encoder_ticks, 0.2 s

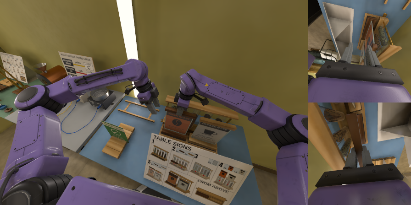R joints 96 27 92 93 59 113 127, 503 -52 1021, 0 3 -100, -99 14 0, 19. L joints 102 47 92 109 -37 -94 -7, 451 77 1079, -5 -38 -92, 99 -14 0, 40. Torso joints 760. Base. Camera 128 16 1475, 67 14 -73, 20 -98 0
3135,2356,3094,3106,2715,3333,3498,19,3208,2580,3095,3283,1625,973,1968,40,760,0,0,2048

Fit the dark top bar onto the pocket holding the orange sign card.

3124,2358,3092,3111,2710,3324,3506,0,3208,2580,3095,3284,1625,973,1968,40,760,0,0,2048
